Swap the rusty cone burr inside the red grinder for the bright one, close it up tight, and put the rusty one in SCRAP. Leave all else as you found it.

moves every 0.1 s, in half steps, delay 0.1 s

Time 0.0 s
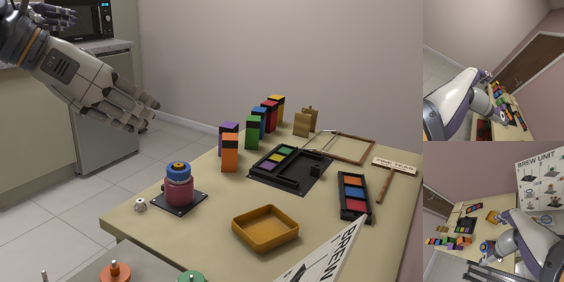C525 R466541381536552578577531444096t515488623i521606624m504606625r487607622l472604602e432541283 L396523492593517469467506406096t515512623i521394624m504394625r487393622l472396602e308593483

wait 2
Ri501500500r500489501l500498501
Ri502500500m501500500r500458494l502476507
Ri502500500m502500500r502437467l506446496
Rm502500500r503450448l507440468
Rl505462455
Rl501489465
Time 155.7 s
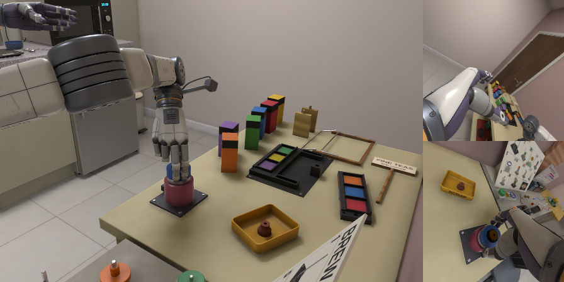C525 R482597419500600500527500404066t515506625i524587626m506587625r490541559l478541553e457531366 L396523492593517469467506406096t515512623i521394624m504394625r487393622l472396602e307593483

R500500498500400500500r500499503l500499503e507480440
R500500498500398500500t500505500i500496500m500495500r500499505l501499505
R500500500500398500500t500504500
R498500500500400500500t500504500m500495500
R498500500500410500500t500504500i500496500m501495500
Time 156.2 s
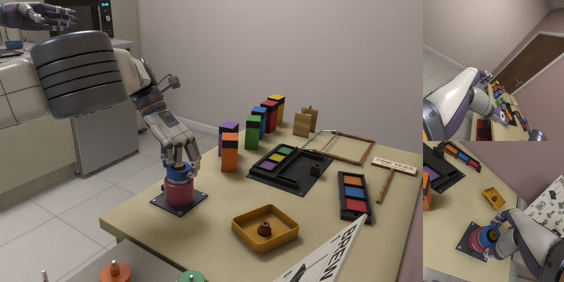C525 R482597419500600500589500454059t515509625i524584626m506583625r490540566l479539560e459529350 L395523492593517469467506406096t515512623i521394624m504394625r487393622l472396602e307593483

R500500500502422500500i500496500m501495500e505526422
R500500500502440500500t500504500i500495500m500495500
R500502500500460500500t500504500i500495500m500500499
R500502502500496500500t500499500i500494500m500501500
R500502502500530500500t500506499i499496499m500495499r500500499l500500499
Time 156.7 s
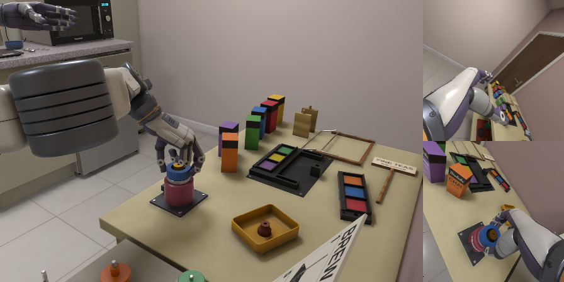C525 R482597419500600500600500495052t515512625i524579626m506580625r490540566l479539560e460533338 L396523492593517469467506406096t515512623i521394624m504394625r487393622l472396602e308593483

R500502502500564500500t501515498i499493499m500491499r500500497l500500497
R498502500500582500500t502523496i498490498m500489497e499486576
R498500500500576500500r500500497l501500497
R500500500500556500500t503523496i499488498m500488497r500500497l501501498
R500500500500532500500l501501498
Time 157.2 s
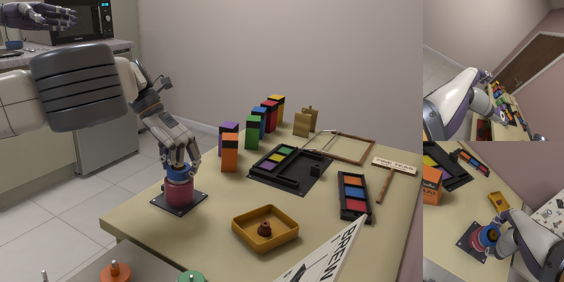C525 R482598419500600501586500448049t514514624i524578625m506578625r491540562l479539556e460531349 L396523492593517469467506406096t515512623i521394624m504394625r487393622l472396602e307593483

Rr500500497l500500498
hold
Rr499500497l500500498
hold
R500500502500508500500
R500500502500524500500r500501499l500501499
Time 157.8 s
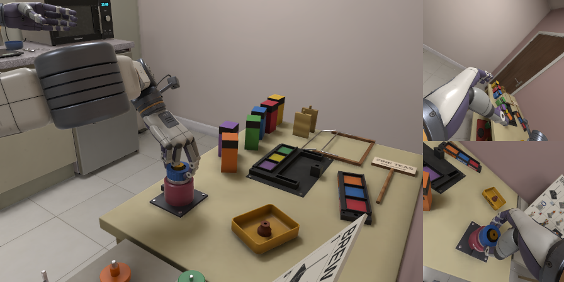C525 R482598419500600500580500440049t515514624i525578625m506578625r490540558l479540553e460532353 L396523492593517469467506406096t515512623i521394624m504394625r487393622l472396602e307593483

R500500502500544500500
R500500500500562500500e493500546
R500500500500566500500r500501499l500501499
R500500500500556500500
R500500500500536500500
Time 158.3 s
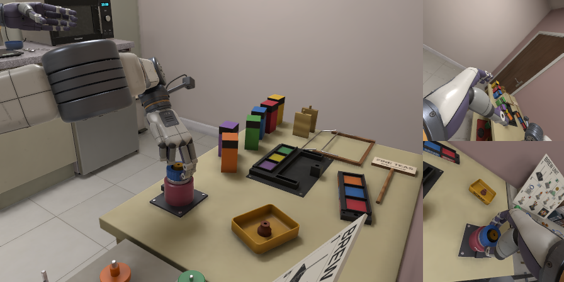C525 R482598419500600501550500414049t514514624i525578625m506578625r490541557l478541551e459532362 L396524492593517469467506406096t515512623i521394624m504394625r487393622l472396602e308593483

R500500500500518500500t504522496r500502499
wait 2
R500498500t505517498i498491499m499491498
Rt502506500i499497500m500497500
R500498500500496500500t500499500i500501500m500501500r500499500
R500498500500488500500t500497500i500503500m500503500
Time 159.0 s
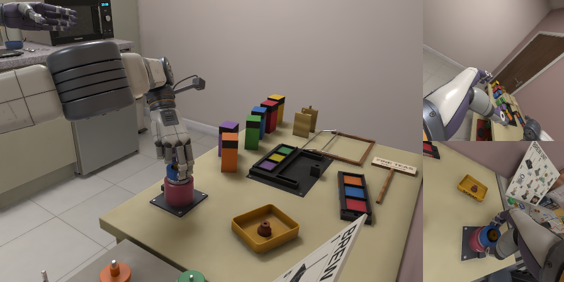C525 R482598419500600500540500408050t513513624i525578625m507579625r490543556l478542551e459533363 L396523492593517469467506406096t515512623i521394624m504394625r487393622l472396602e308593483

R500498500500474500500t500495500i500505500m500505500
R500500500500458500500t501492500i499509500m500509500r500500503l500498504
R500500500500438500500t502495500i499507500m500507500r500499504l500499503
R500500500500420500500t502506500i499495500m500495500r500498509l501498508e505490444
R500500500500408500500t501506500i499495500m500495500
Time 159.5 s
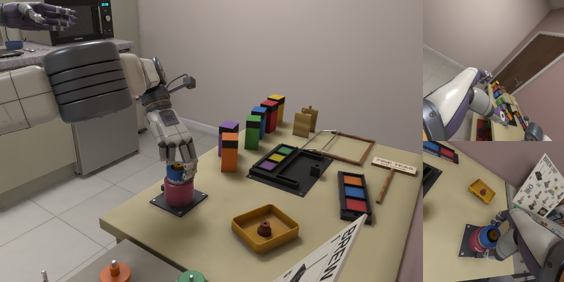C525 R482597419500600500562500422067t514506624i524587625m507587625r490542559l478540554e459532358 L395523492593517469467506406096t515512623i521394624m504394625r487393622l472396602e308593483

R500500500500406500500t501506500i500495500m500495500
R500500500500416500500t500505500i500495500m500495500
R500500498500428500500t500504500m500495500e501508432
R500500498500444500500t499499500i500495500m500498500
R498502500500462500500t497504500i500498500m500498500
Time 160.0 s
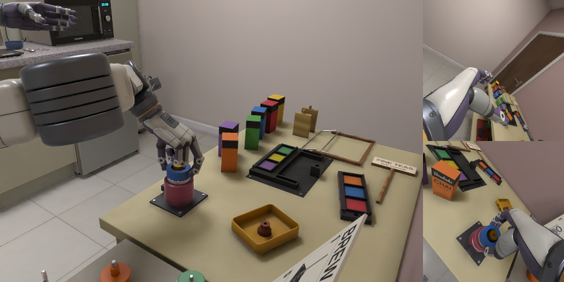C525 R482597419500600500598500480052t517513625i524579626m506579626r490540566l479539560e460533342 L396523492593517469467506406096t515512623i521394624m504394625r487393622l472396602e308593483

R498502500500496500500t496513498i500495499m500495498r500501498l500500498
R500502502500530500500t497522496i499491498m500491497r500500497
R500502502500562500500t497522496i499489498m500490497l501500497
R500500500500580500500t499523496i499488499m500488498r500500497e497484576
R500500498500576500500t504522497r500500497l501501497
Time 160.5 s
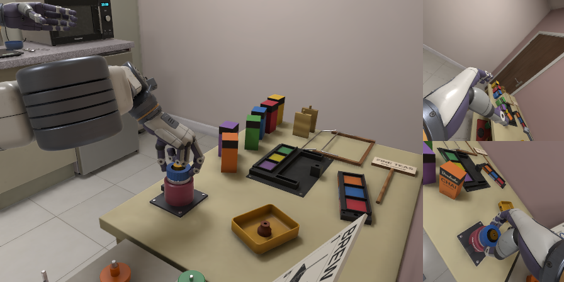C525 R482598419500600500596500471049t510515624i524578625m507580625r491540563l479539557e460532346 L395524492593517469467506406096t515512623i521394624m504394625r487393622l472396602e307593483

R498500496500558500500t511522497i498490499m498486497
R498500494498536500500t518521497r499500497l500500498
R496500492t522521497m497485496l500500498
Rt525522497i495491498r500501497l500500498
hold
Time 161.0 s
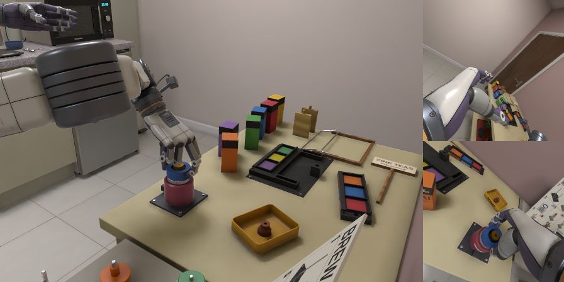C525 R483598420501600500582499443046t501517623i527575625m508580625r490540559l479540554e460531353 L396524492593517469467506406096t515512623i521394624m504394625r487393622l472396602e307593483

R496500492500508502500l500501498
Rt513511500i497495500m498492499l500500499
R498498492t499500500i500500501m500500501r500499501l500500501
Rt500498500i500502500m500502500
Rt501496500i499504500m500504500
Rt505489500i499512499m499510499r500500502l500500502
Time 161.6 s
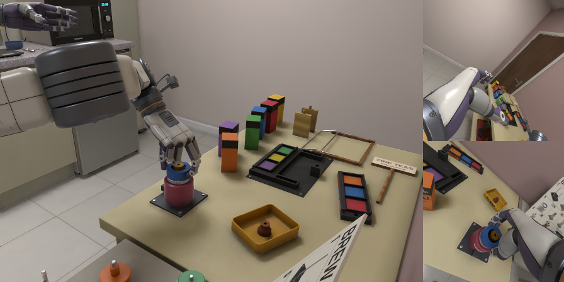C525 R483597419501600500582500442050t500515623i529577626m509582626r491540558l478540553e460531353 L396524492593517469467506406096t515512623i521394624m504394625r487393622l472396602e307593483

Rt509490501i498512499m499507499l501498503
R500498500t509491501i497511500m499507500r499501504
R500496502t508487501i497512500m499511500r499500504l501499503
R500488502500496498500i498510500m499509500r500500504l500500502
R498480500502488494500t503493500i499506500r500500502
